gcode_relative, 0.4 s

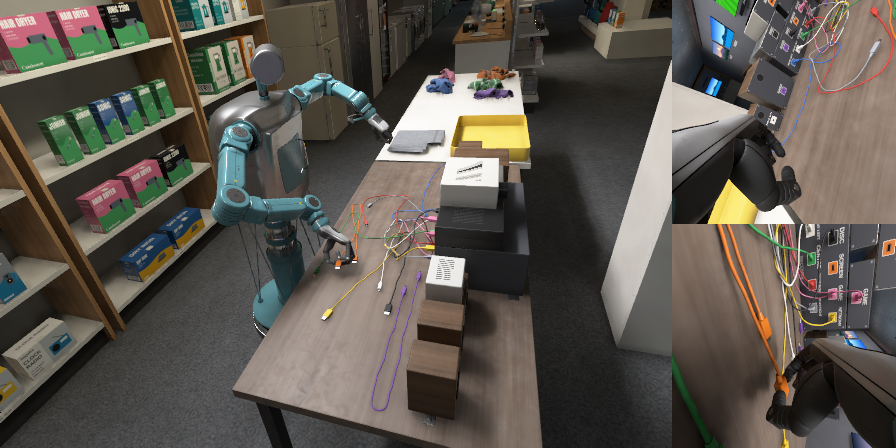R 447 -384 32, 10 -62 -78, 99 17 0, 7, tips 18 30 106, 19 60 108, 7 44 73. L 427 377 164, 13 25 -96, -89 45 0, 8, tips 17 -31 106, 18 -64 108, 6 -44 74. Base. Camera 872 -1324 830, -34 78 -52, 94 33 -12

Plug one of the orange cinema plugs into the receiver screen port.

T1 G91 G1 X15.6 Y33.9 Z81.6 A0.0 B-0.1 C17.0 S0.0
T1 M100 (thumb) 2.1 14.6 -10.8
T1 M100 (index) 2.9 -12.9 -10.6
T1 M100 (middle) 0.0 0.1 -2.7
T2 G91 G1 X0.0 Y0.0 Z0.0 A0.0 B0.0 C0.0 S8.5
